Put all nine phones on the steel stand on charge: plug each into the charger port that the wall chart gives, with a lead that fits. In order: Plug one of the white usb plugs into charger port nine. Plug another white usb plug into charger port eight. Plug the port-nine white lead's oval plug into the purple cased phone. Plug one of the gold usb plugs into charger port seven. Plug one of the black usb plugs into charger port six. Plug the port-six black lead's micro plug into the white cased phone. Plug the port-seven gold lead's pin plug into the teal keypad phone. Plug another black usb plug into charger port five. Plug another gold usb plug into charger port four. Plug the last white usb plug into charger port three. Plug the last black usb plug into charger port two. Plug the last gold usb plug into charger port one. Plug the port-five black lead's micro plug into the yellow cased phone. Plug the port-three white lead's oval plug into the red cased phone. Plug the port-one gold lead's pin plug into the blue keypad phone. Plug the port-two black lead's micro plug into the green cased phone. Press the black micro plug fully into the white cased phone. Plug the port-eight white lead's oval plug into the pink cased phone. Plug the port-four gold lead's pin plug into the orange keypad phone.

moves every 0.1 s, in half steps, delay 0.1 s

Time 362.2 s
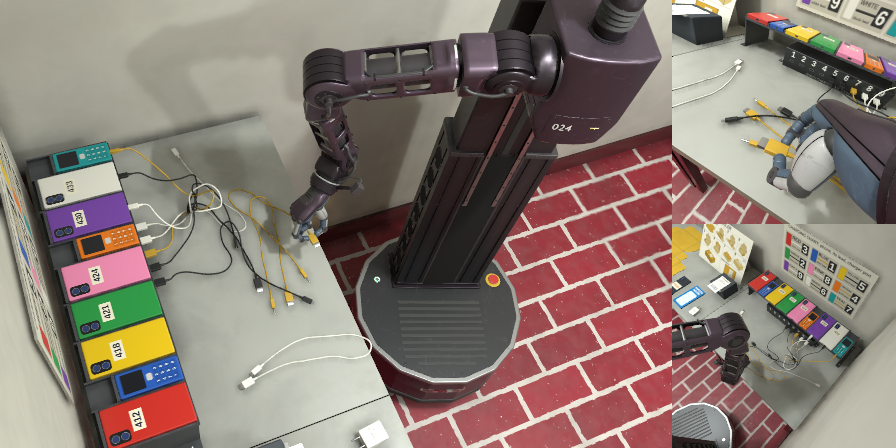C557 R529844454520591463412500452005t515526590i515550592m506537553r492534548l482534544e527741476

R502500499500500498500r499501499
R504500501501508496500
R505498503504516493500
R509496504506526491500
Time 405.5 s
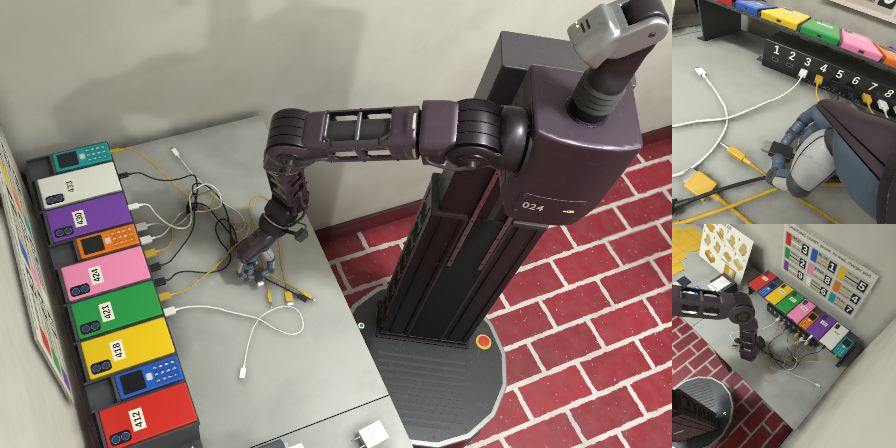C557 R501856434516591461407500463005t516525591i515549592m505537554r492534550l482533545e513753450

R502494500500512500500
R502492500500520502500
R502490500500530502500r499501499l500501499
R504490502500534500500
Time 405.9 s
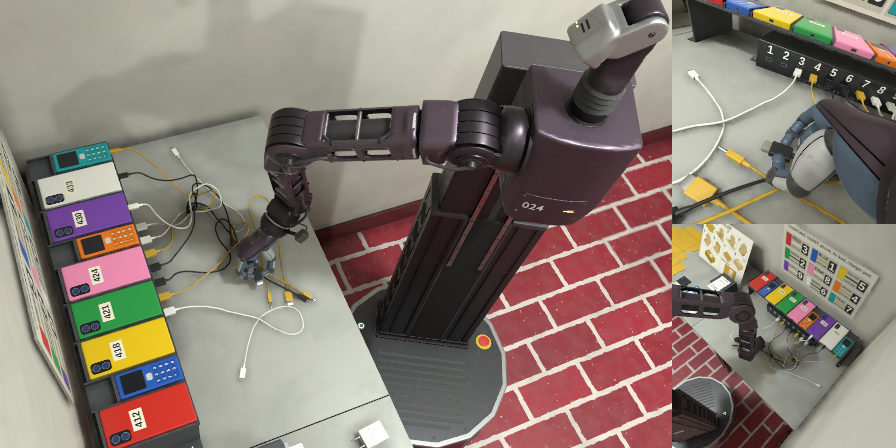C557 R500855434512591460404500471006t516525591i515549592m505538553r492535548l482534543e513752450

R506490505500536500500
R505490507500538500500
R505490507500538500500
R505492509500536500500
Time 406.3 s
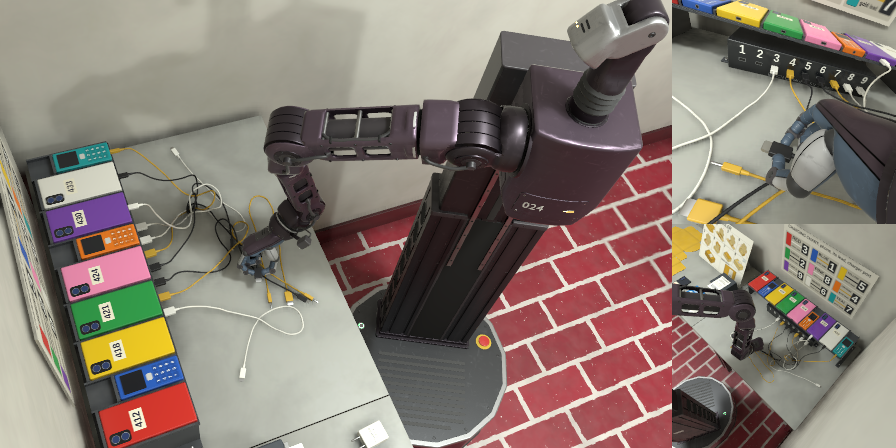C557 R501853436501591458400500496006t516525591i515549592m505538553r491535547l482535543e512751449

R505492509500536500500
R505492510500536500500
R505492512500536500500
R505494514500538500500
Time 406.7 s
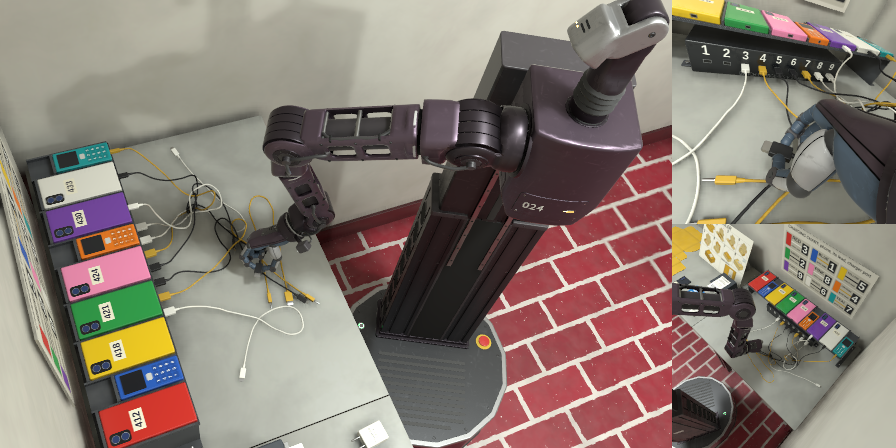C557 R501851438491591459402500522006t516525591i515549592m505538553r491535547l482535543e512750449

R507494517500538500500
R507494517500538500500
R506496519500536500500
R506496521500536500500
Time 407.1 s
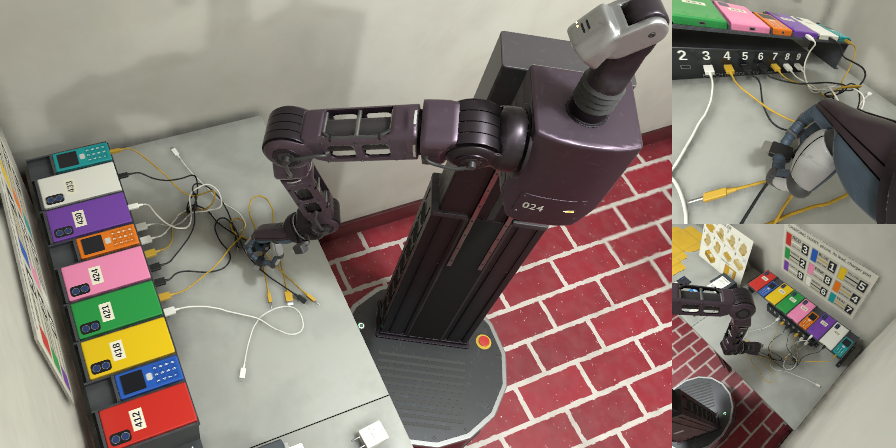C557 R501850442480590462412500547006t515525591i515549592m505538553r491535547l482535543e512750448

R506496523502536500500
R506496523502536500500
R508496525500536500500
R508498527500538500500
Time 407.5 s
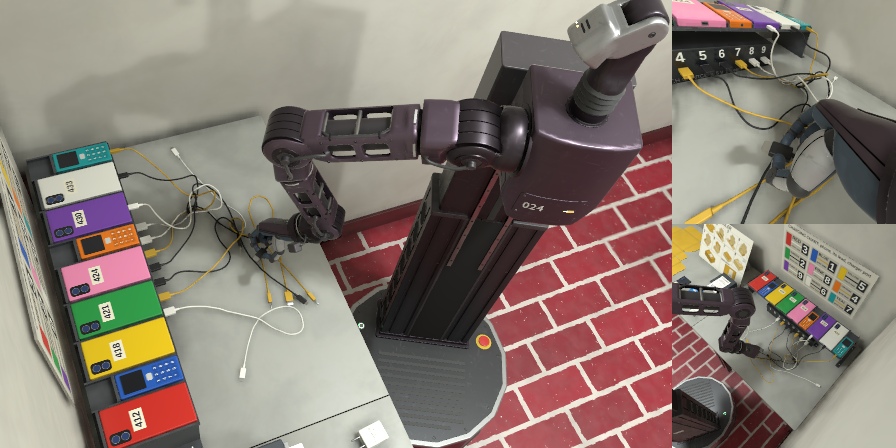C557 R502850447471591469427500568006t515525591i515549592m505538553r491535547l482535543e512750448

R507498531500538500500
R507498531500538500500
R507498531500536500500
R507498531500534500500
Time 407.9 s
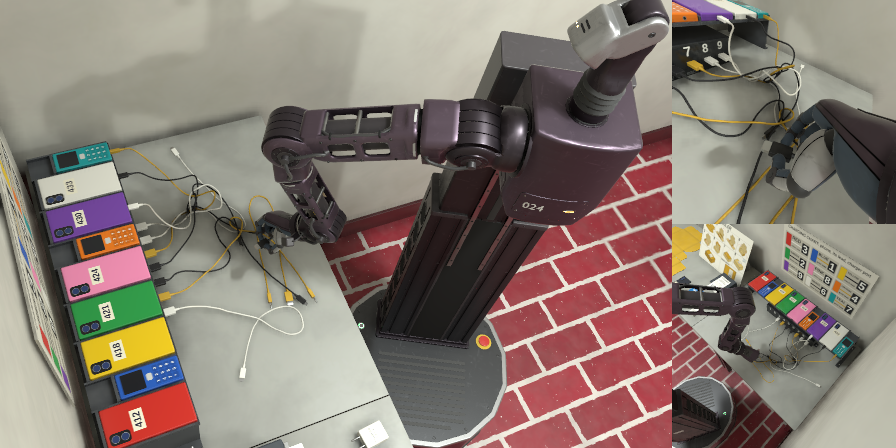C557 R503849453464590477448501585006t515525591i515549592m505538553r491535547l482535543e512749448

R507500529502532500500
R506500525502526500500
R504500518500520500500
R503498514500514500500
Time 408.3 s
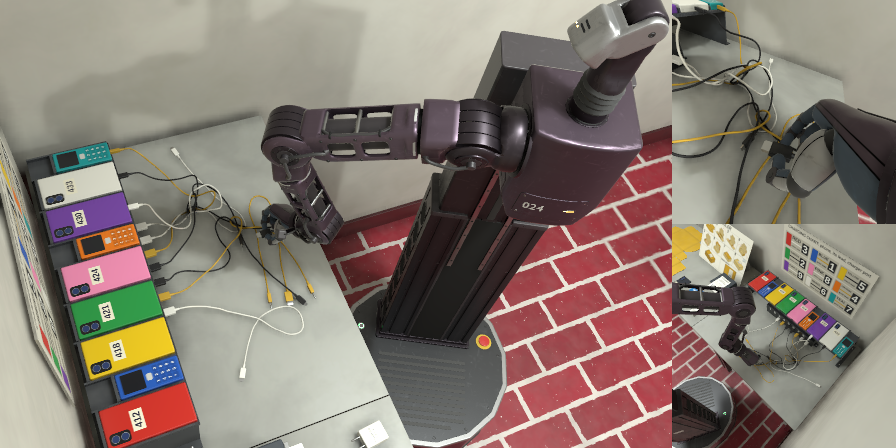C557 R504849460460591486468500595006t515525591i515549592m505538553r491535547l482535543e511749448

R503498506
hold
R502500498
hold
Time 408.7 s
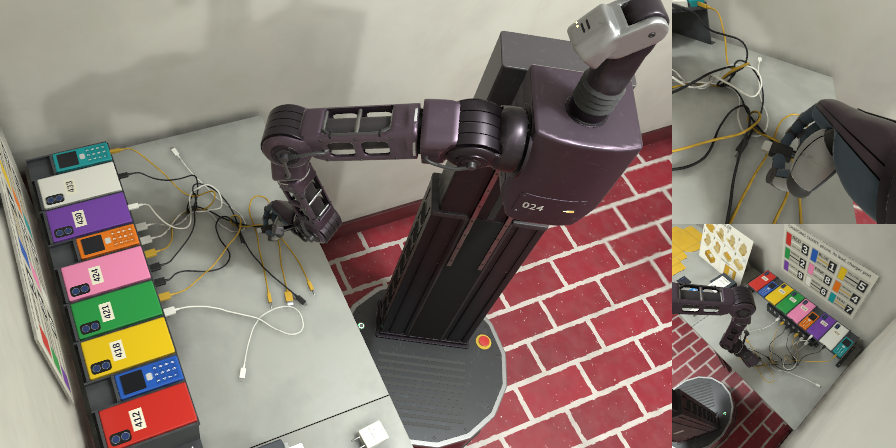C557 R504849462459591489474500597006t515525591i515549592m505538553r491535547l482535543e511748448

hold
hold
B500499502
B501492511
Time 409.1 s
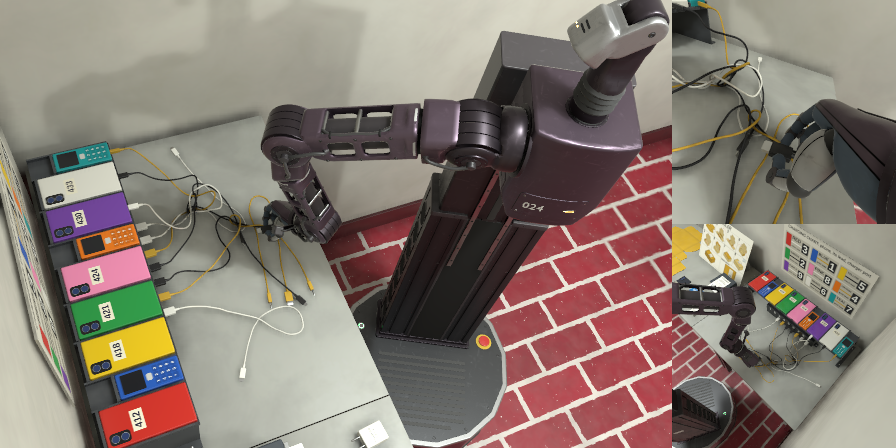C557 R504849462459591489474500597006t515525591i515549592m505538553r491535547l482535543e511749448

B503482527
B506470543
B508462556
B509458562
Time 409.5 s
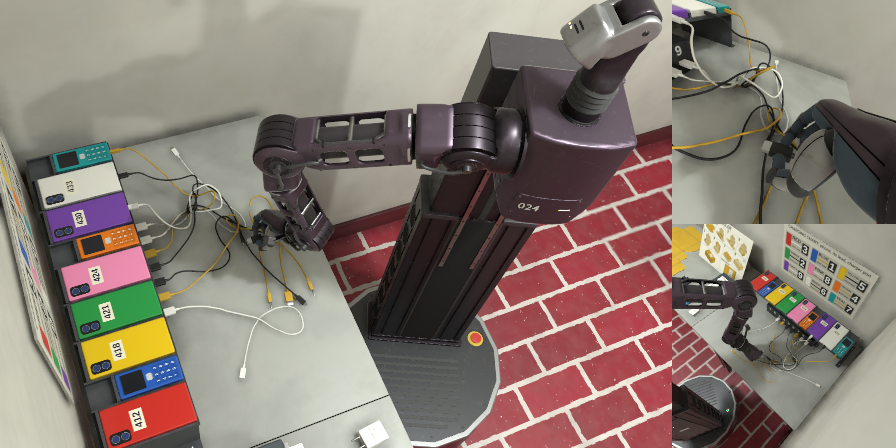C557 R497849452460590485467500594006t515525591i515549592m505538553r491535547l482535543e505749439

B509458563
B508461557
B506469546
B504480530
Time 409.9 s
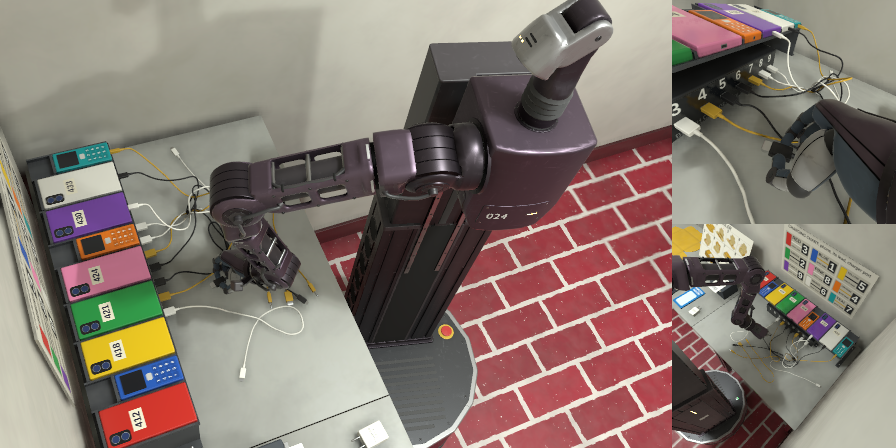C557 R480850425464591479450500587006t515525591i515549592m505538553r491535547l482535543e491749414

B502492513
hold
hold
hold
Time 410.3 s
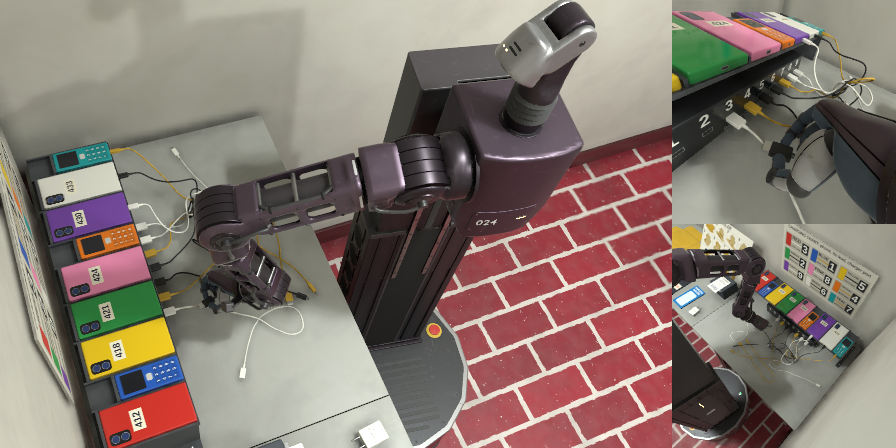C557 R477849416465591477445500584006t515525591i515549592m505538553r491535547l482535543e488749406

hold
hold
hold
hold
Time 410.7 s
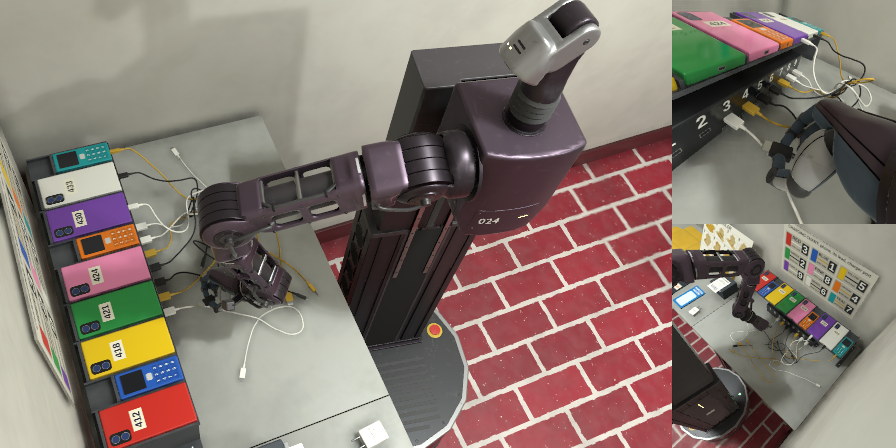C557 R477850416465591477445500584006t515525591i515549592m505538553r491535547l482535543e488749406

hold
hold
hold
hold
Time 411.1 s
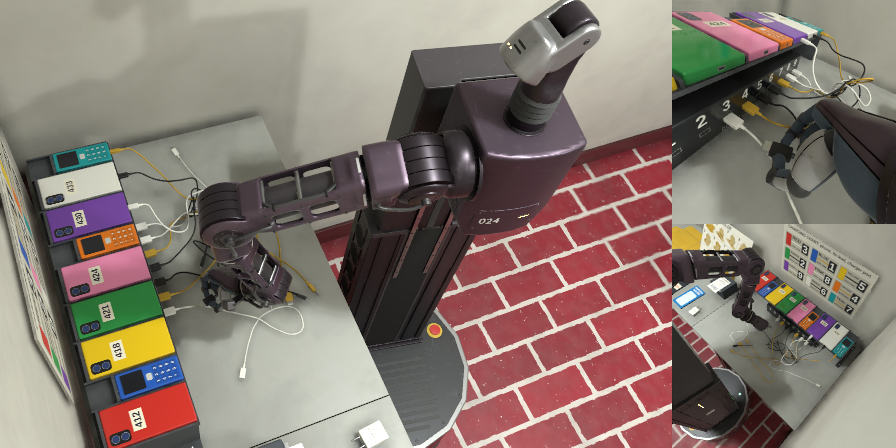C557 R477849417465591477445500584006t515525591i515549592m505538553r491535547l482535543e488749406

hold
hold
hold
R493508486499508502500
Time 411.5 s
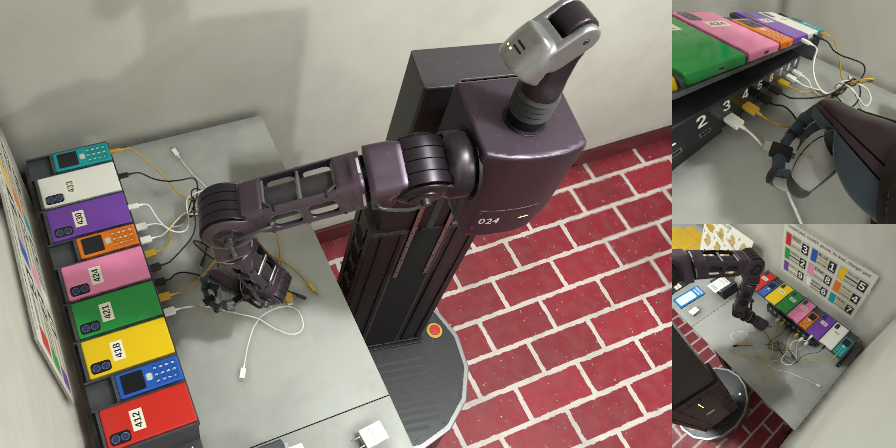C557 R477849417465591477445500584006t515525591i515549592m505538553r491535547l482535543e488749406

R483520473499516506500
R471528461499524508500
R462528456500528511500
R460520461500524511500
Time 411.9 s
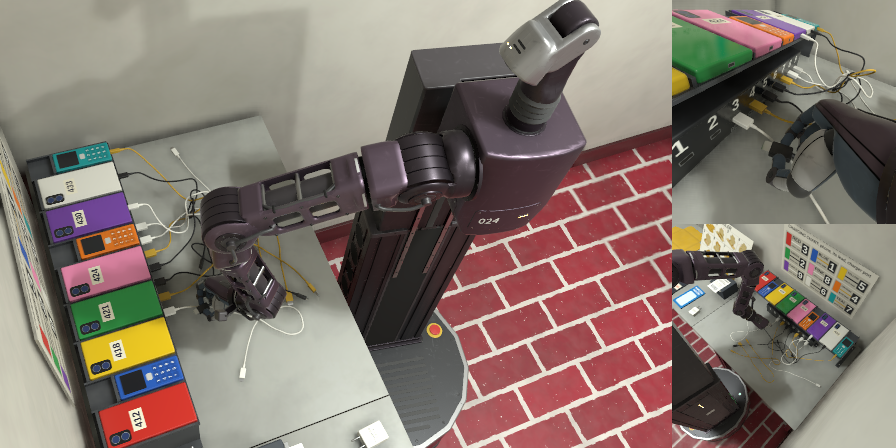C557 R473853412459589480454499589006t515525591i515549592m505538553r491535547l482535543e489752405

R464510472499518508500
R473504482
R483500488
R492498494
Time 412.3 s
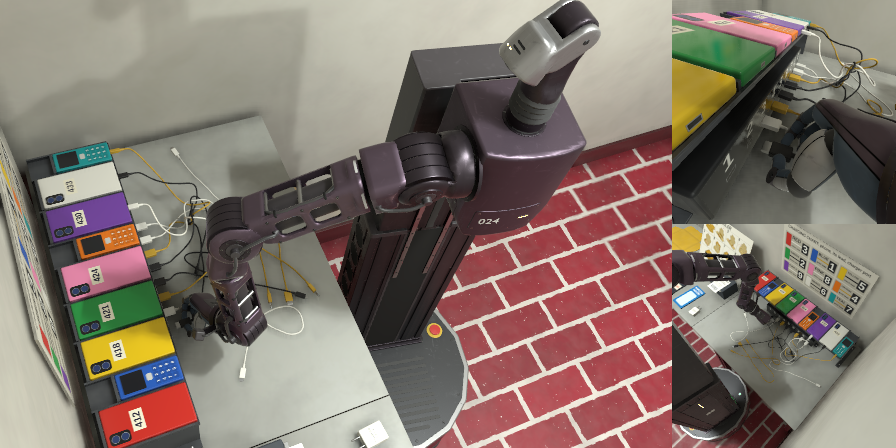C557 R465856406452587485466497594006t515525590i515550592m505538553r491535547l482535543e491756404

hold
hold
Rt502511495r500501499
hold
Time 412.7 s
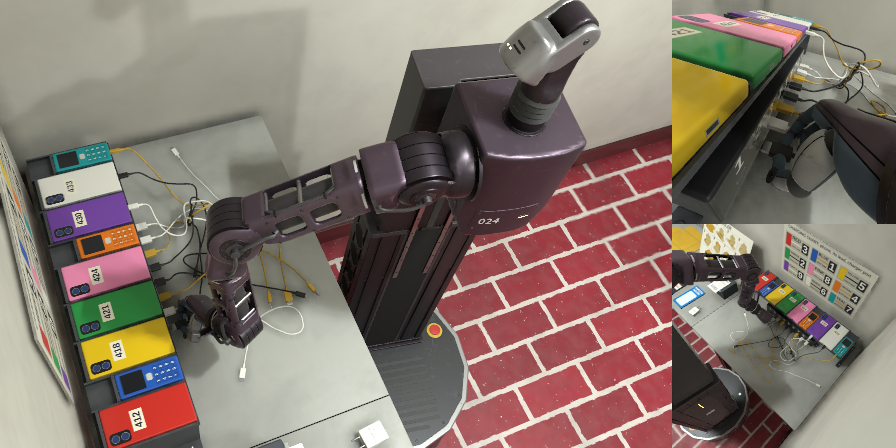C557 R464856405452587485466498594006t515525590i515550592m505538553r491535547l482535543e491756404

hold
hold
hold
hold
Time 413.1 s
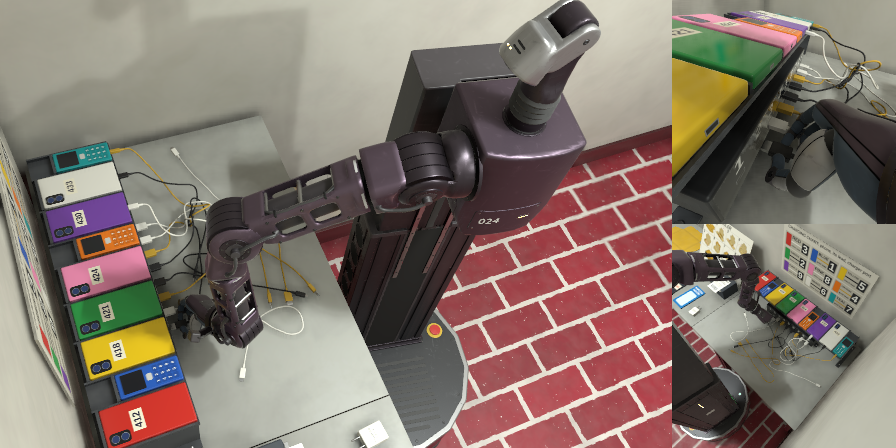C557 R464856405452587485466498594006t516525591i515549592m505538553r491536547l482535542e491756404

hold
R501500498502496501500
R499500497504492502500
R497500497
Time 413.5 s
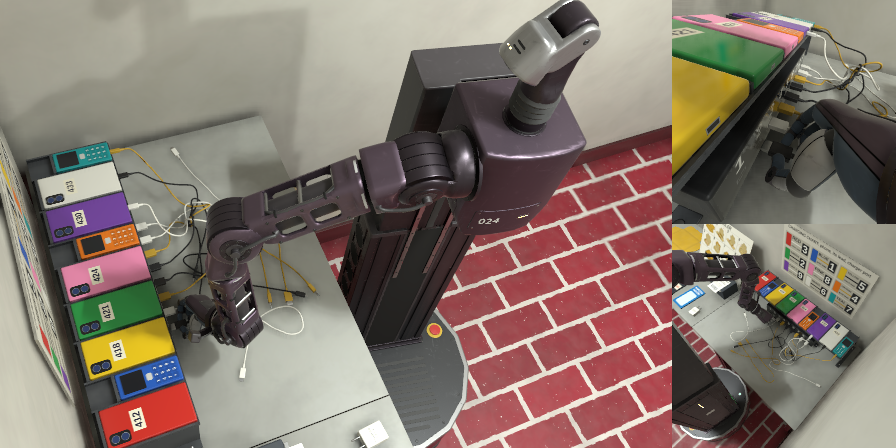C557 R463856405452587485464497593006t516525591i515549592m505538553r491536547l482535542e491756404

R495500496
R492500494
R490498493
R488498493500502500500
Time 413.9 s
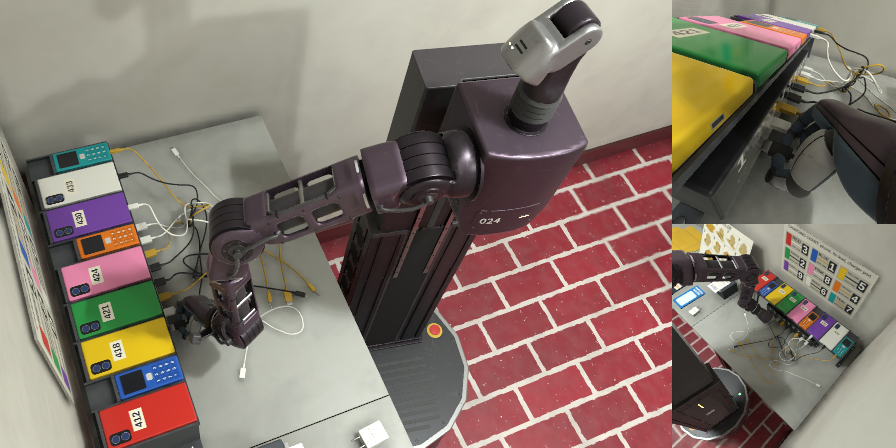C557 R463856405452587485463496593006t516525591i515549592m505538553r491536547l482535542e492757404

R489500495500504500500
hold
R493500497
hold
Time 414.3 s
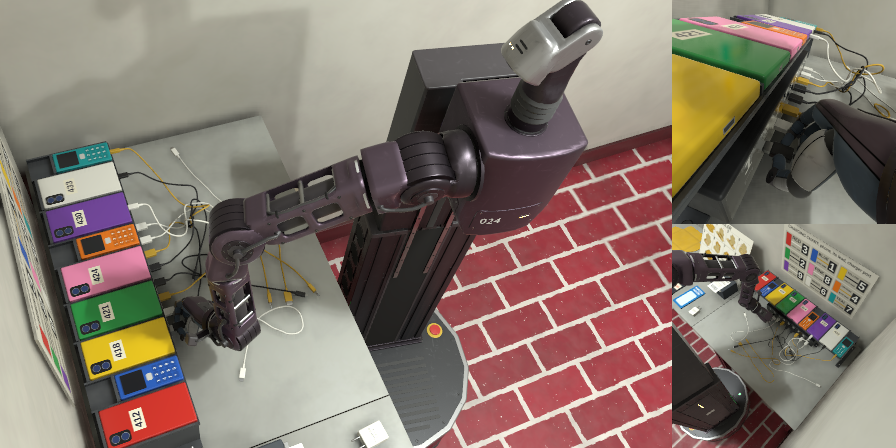C557 R462856404452587486465496594006t515525591i515549592m505538553r491536547l482535542e492757403

hold
hold
hold
R500500500500498500500
R504500502500496500500
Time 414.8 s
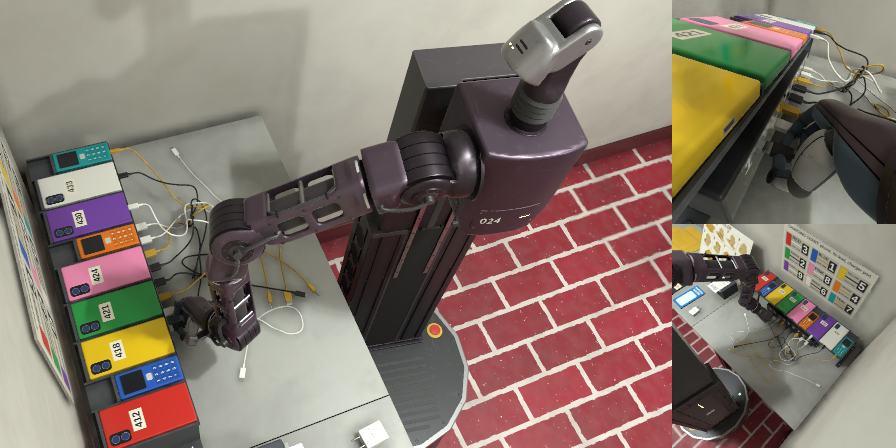C557 R462856404452587486465496593006t515525591i515549592m505538553r491536547l482535542e492757403

R505500504
hold
R499500502
R496500500
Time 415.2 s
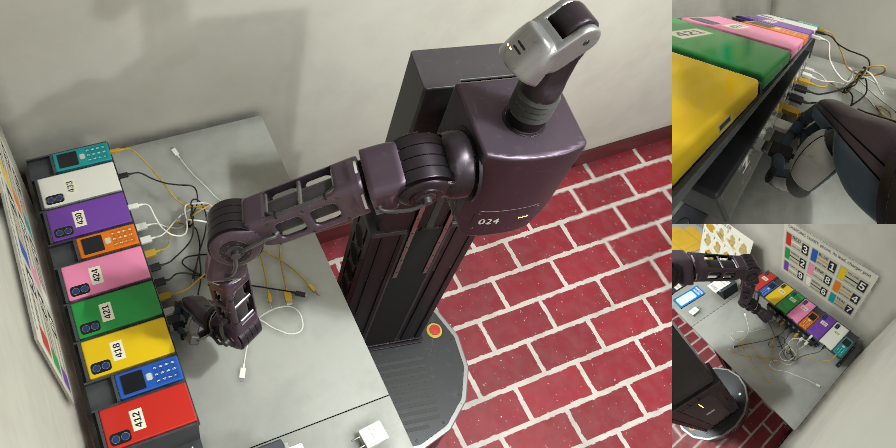C557 R462856405452587485463496593006t516525591i515549592m505538553r491536547l482535542e491756404

R493500497499502502500
R491500496499504502500
hold
hold
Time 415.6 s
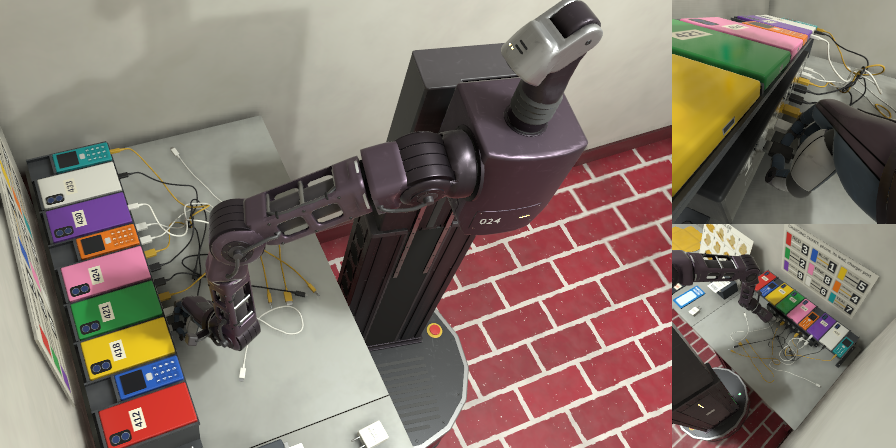C557 R462856404452587486465495593006t516525591i515549592m505538553r491536547l482535542e492757403

hold
R493500497t502516492i503486491l500500501
R489500495500502500500t502520489i504483488
hold
R487498494500502500500
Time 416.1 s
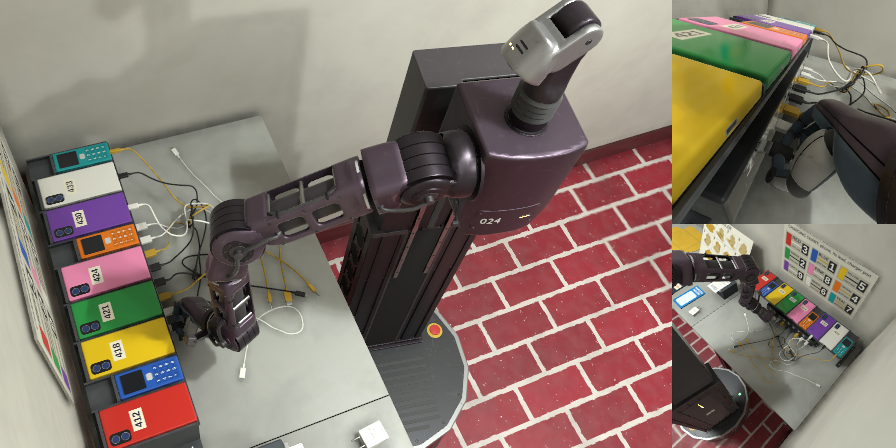C557 R462856404452587487466495594006t515525591i515549592m505538553r491536547l481535543e492757403

Rt503520489
R487500494497502501500
hold
hold
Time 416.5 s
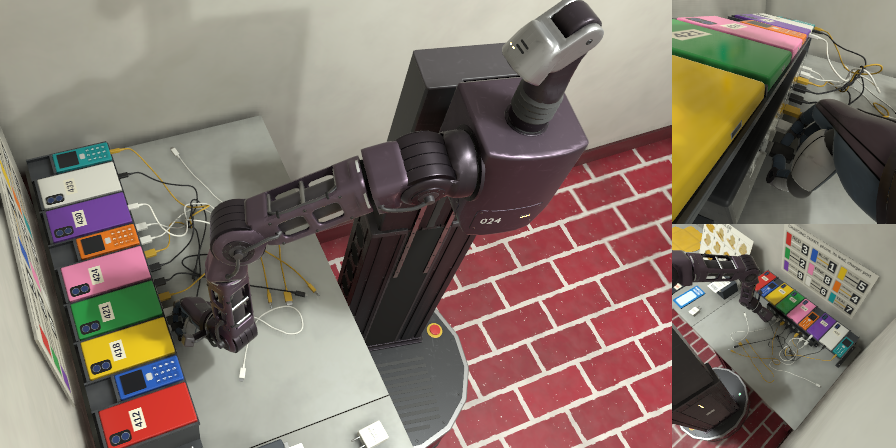C557 R461856404452587487467496594005t515525591i515549592m505538553r491536547l481535543e492757403

R497500497t503516492i503486491
R504500500t501506498i501495498
R505500498t500499500i500501500
Rt499496500i499503500
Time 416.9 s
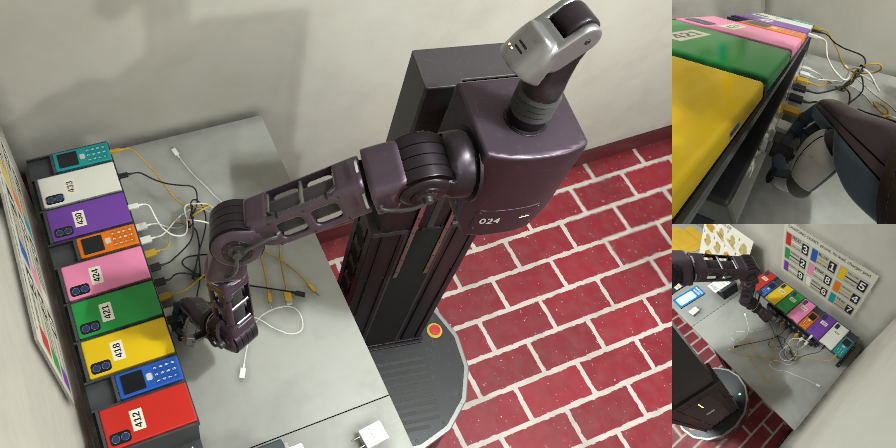C557 R461856404451586487467496594006t516525591i515549592m505538553r491536547l481535543e492757403

Rt499495500i499505500
R505500498
R512502503500496496500t500499500
R519502510499494491500t500501500i499503500
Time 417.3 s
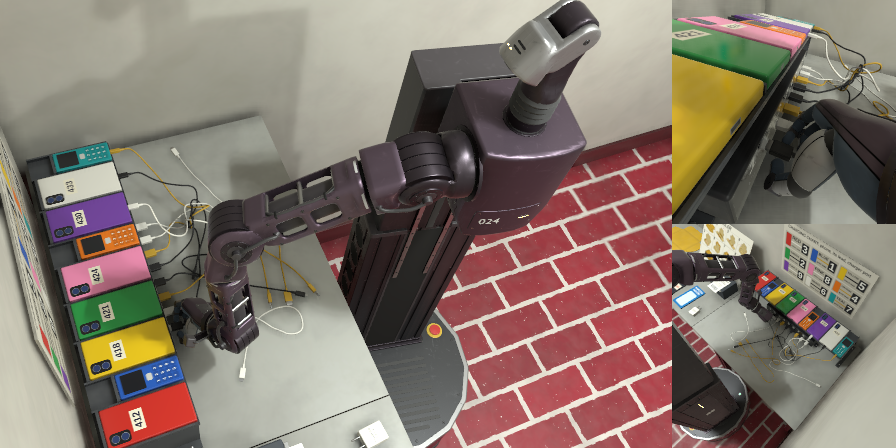C557 R462856404452587487467496594012t515520591i515553592m505538553r491536547l481535543e492757403

R520502515498492488500
R514502513499490487500i500502500
R510500507499492491500t500501500i500502500m500499503r500500501l500499502
Ri500501500m500499506r500498505l500499503
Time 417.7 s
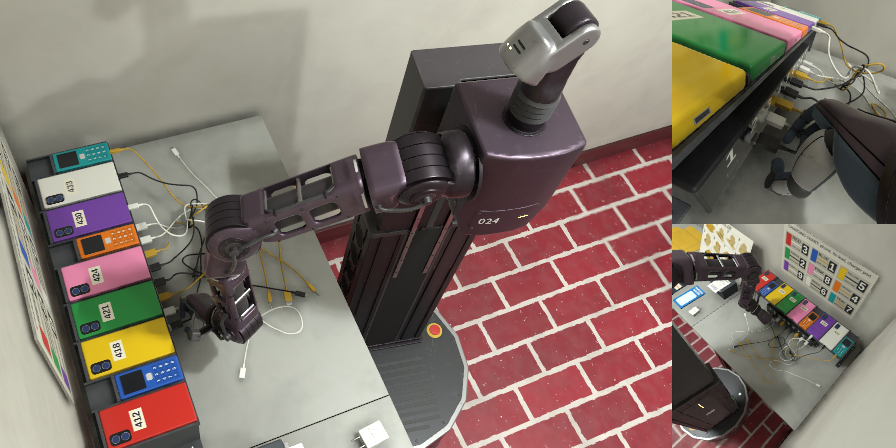C557 R465857406460590484461499592012t515521591i514555592m505538553r491536547l481535543e491755404

Rt500501500m500499507r500499504
Rm500500505r500498506l501499504
Rm500500504
Rt500505500i501495500m500500503r500499504l501499504
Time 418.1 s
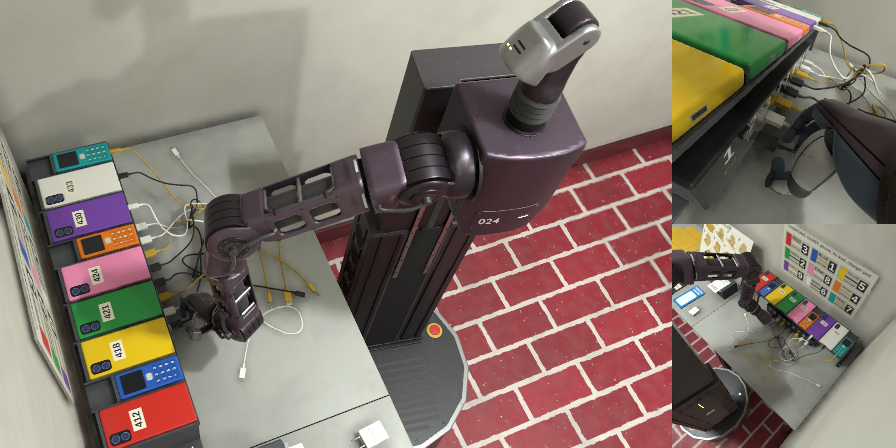C557 R466857406461590483460500592011t515522591i514556592m505537560r491534552l482533547e490754404

hold
Ri501495500
Ri500495500
Rt500501500i500495500
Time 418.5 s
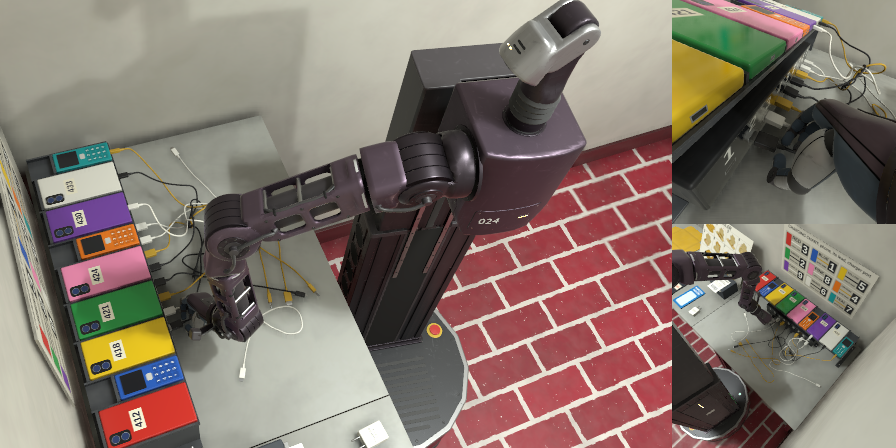C557 R466857406461590483460500592004t515527591i515551592m505536562r491534555l482533550e490754404

Rt500497500i500495500
Ri501494500
Rt500498499i501496499
Rt500504499i500498498m500500499l500500499
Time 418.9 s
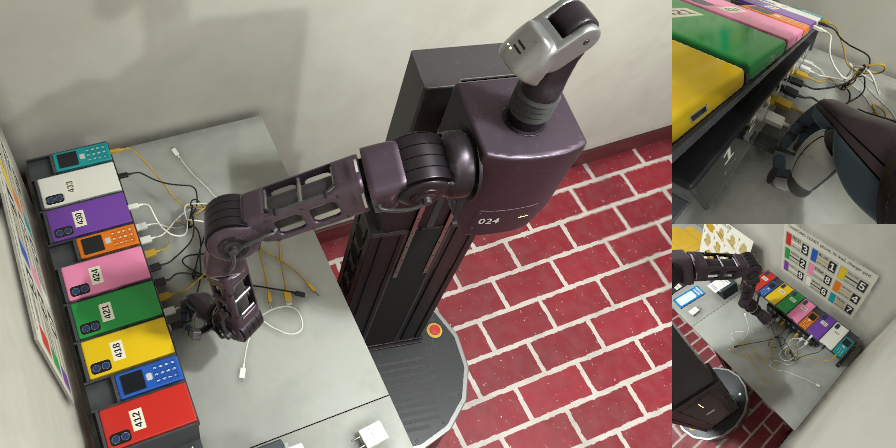C557 R466857406461590483460500592003t515525591i516545592m505536562r491534555l482533550e490754404

Rt501508497i501496496m500500498r500500498l500500498
Rt501510496i501494495m500500497l501500498
Rt501508497i501494497m500500497r500500497l501500498
Ri501494497m500500497l501501498
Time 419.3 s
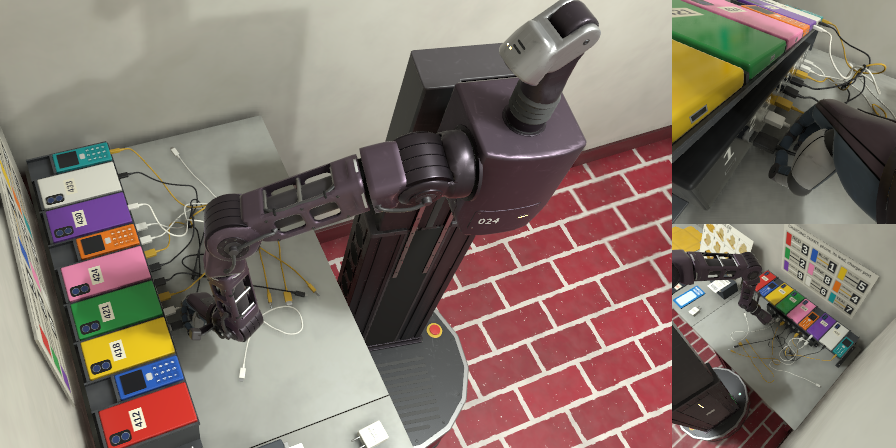C557 R466857406461590483460500592000t515530589i516543590m505537560r492534554l482533548e490754404

Rm500500497r500500498
R499498497t500507497i501493497r500500498l500500498
R495498496501500498500m500500497r500500498l500500498
R491496492t501507497r500500498
R487496490m500500498r500500498l500500498
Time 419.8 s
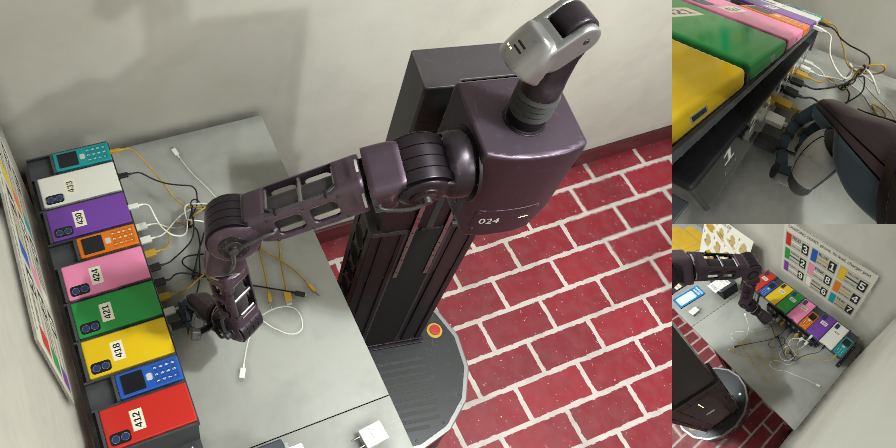C557 R466857406461591484461500592000t515531589i518543591m506537556r492534551l482533546e490754404

R485496485m500500498r500501498l500501498
R481498483m500501498
R480498481
R480498481
